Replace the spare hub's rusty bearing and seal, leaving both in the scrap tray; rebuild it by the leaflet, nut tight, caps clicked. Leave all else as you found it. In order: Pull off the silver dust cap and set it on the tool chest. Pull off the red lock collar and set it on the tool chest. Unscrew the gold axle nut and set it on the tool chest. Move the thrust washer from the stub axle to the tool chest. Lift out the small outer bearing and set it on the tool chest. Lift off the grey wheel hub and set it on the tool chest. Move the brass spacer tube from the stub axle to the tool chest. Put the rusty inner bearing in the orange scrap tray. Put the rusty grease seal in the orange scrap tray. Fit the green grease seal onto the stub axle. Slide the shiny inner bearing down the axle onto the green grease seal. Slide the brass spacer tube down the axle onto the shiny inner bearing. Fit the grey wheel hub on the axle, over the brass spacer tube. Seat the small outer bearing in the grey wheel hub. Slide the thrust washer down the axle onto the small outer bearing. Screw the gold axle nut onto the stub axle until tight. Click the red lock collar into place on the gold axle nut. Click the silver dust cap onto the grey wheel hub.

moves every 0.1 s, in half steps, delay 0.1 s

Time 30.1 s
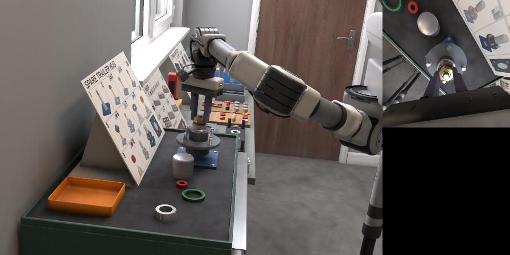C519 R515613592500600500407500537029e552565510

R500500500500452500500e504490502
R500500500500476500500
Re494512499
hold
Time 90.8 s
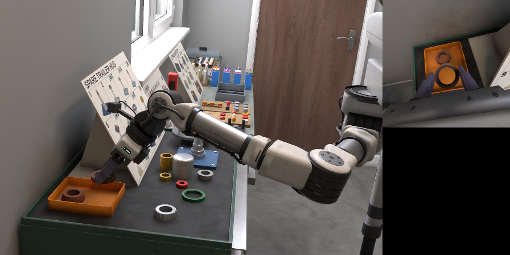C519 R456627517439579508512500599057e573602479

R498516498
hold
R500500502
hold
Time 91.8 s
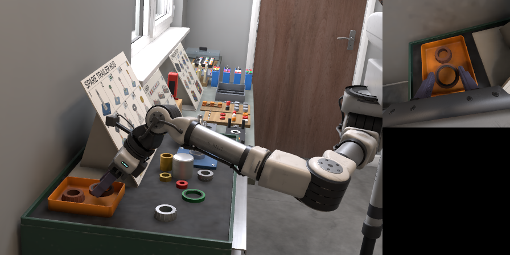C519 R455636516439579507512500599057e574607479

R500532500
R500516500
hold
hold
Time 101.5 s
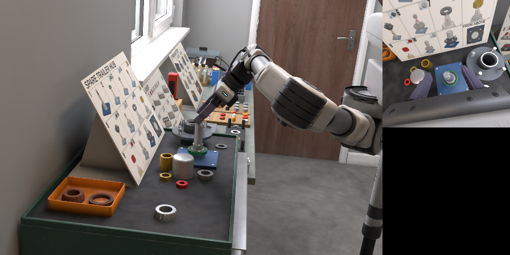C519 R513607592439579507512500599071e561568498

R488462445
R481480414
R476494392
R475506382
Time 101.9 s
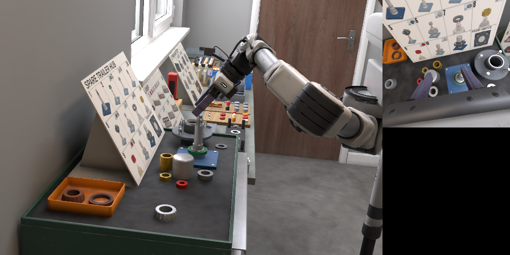C519 R510602577439579508512500599068e571573487

R475514380
R475518382
R474522384
R474526384
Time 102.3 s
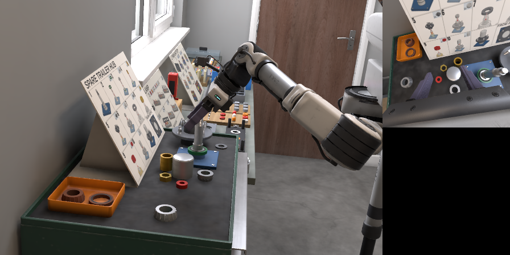C519 R504605553439579508512500599068e587584475

R476530384
R476534384
R476536386
R476544388
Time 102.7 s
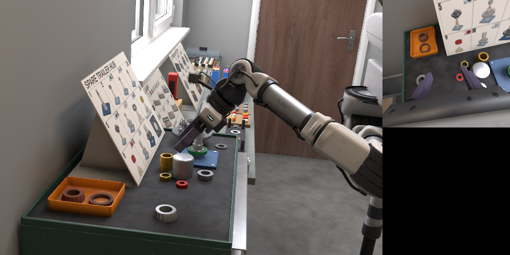C519 R499612530439579508512500599068e600595469

R476550392
R479560400
R482564411
R487564437
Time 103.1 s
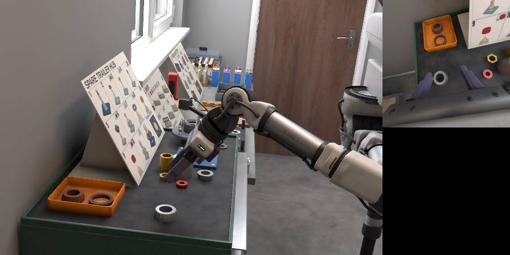C519 R495623509439579508512500599068e608606467

R492556463
R497536486
R500516496
R500504500
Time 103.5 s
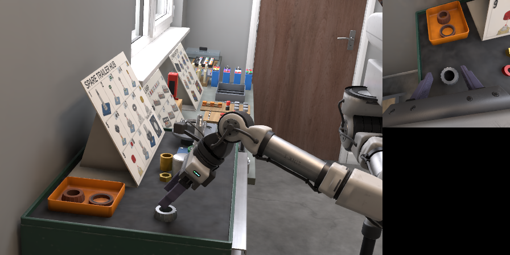C519 R494631504439579507512500599068e610611467

hold
hold
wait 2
R498506504
R497514506
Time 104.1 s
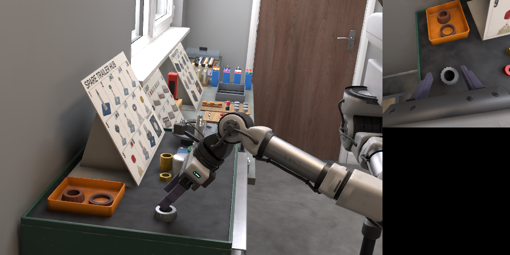C519 R494632505439579507512500599068e610611467

R497530506
R498540502
R500542500
R500534498
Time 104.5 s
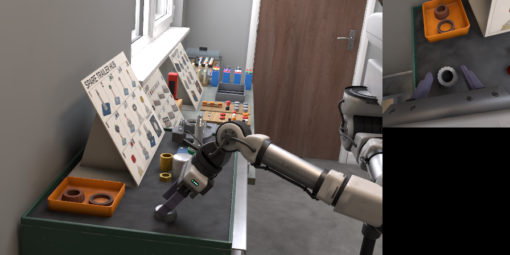C519 R493639505439579507512500599068e610615468

R500522500
R500510500
hold
R500502500500500500460
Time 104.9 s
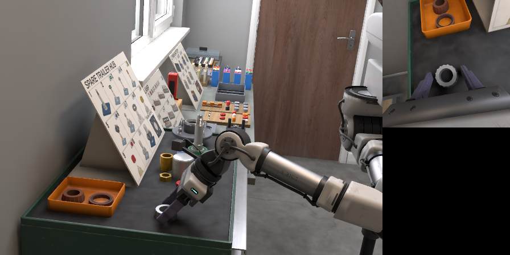C519 R493641505438579507512500599068e611616468

R500502500500500500460
R500504500500500500460
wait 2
R500504500500500500460
R500504500500500500490
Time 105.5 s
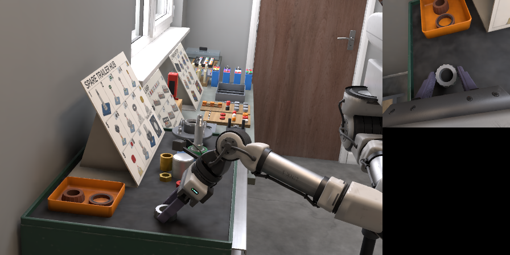C519 R493641505438578507512500599053e611617468

R500504500500500498490
R500504500500500498490
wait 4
R500482504
R501456512
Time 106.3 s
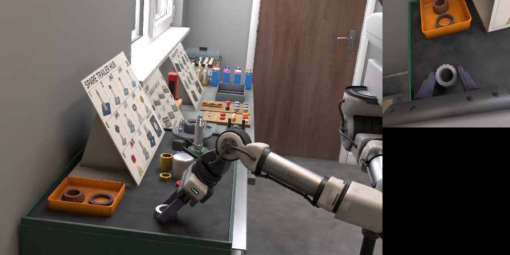C519 R493641506439579507512500599053e611616468

R506428536
R514416559
R518418578
R520426588e460454504
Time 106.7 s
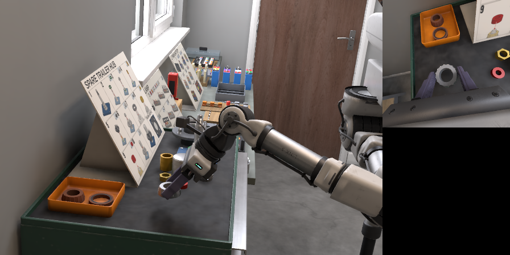C519 R496626516439579507512500599053e606606467

R520438596
R523444600
R523452604
R523452604
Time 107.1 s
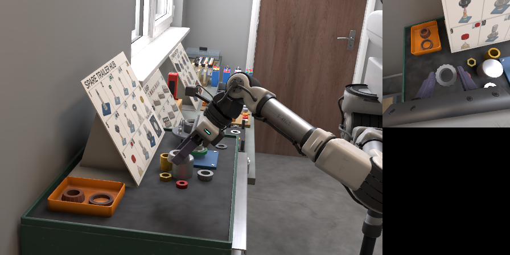C519 R500614535439579507511500599053e596597470

R523456606
R523460606
R524464610
R524468610
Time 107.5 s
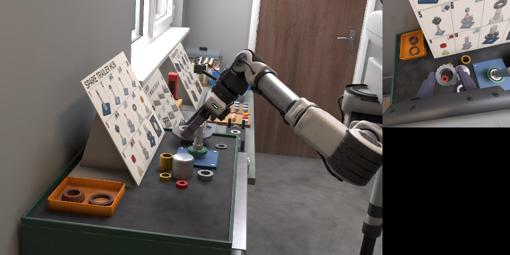C519 R505606557439579507512500599053e582585476

R526472610
R526476610
R526482610
R523490606
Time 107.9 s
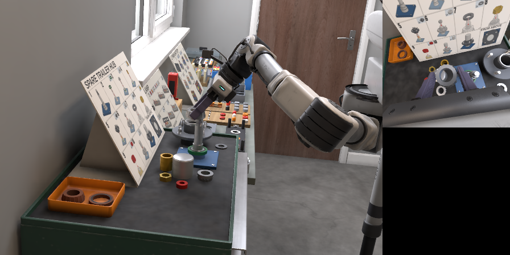C519 R510601579439579507512500599053e568573489

R517506583
R512518555
R507518525
R503510510
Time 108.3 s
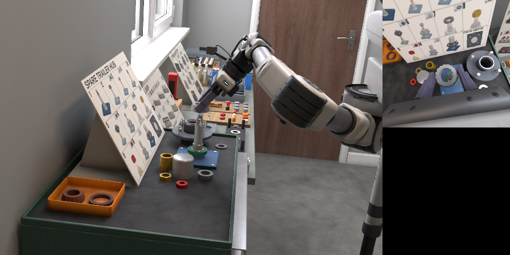C519 R513604592439579507512500599053e560568498

hold
hold
R500500498
hold
hold
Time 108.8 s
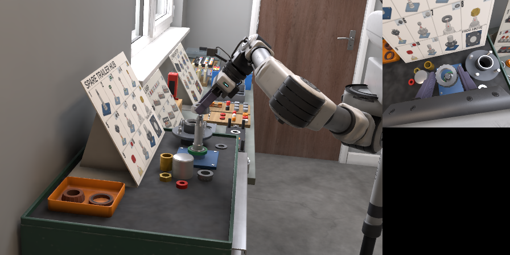C519 R513604592439579507512500599053e559569498

hold
R500518500
R502540500
R502564500
R500576500
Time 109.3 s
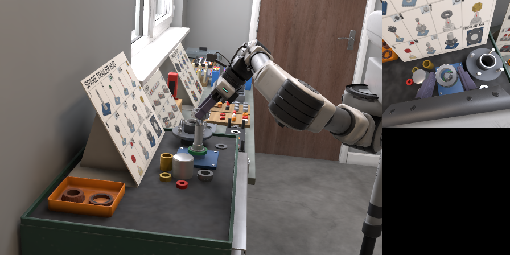C519 R513610592439579507512500599053e559570498

R500578500
R502572500
R502556500
R500542500
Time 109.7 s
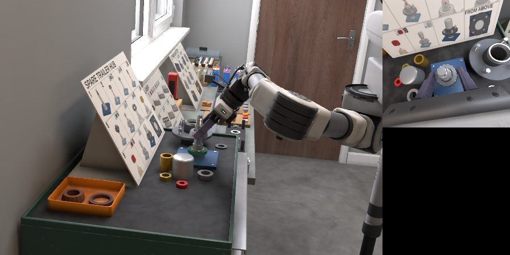C519 R513626592439579507512500599053e557577497

R500534500
R500532500500500500515
R500524500
R500512500
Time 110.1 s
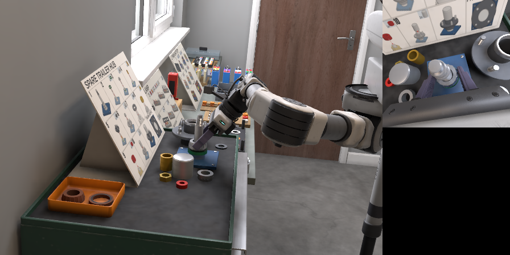C519 R513632592439579507512500599053e555580497

R500504500
hold
hold
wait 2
R500476500
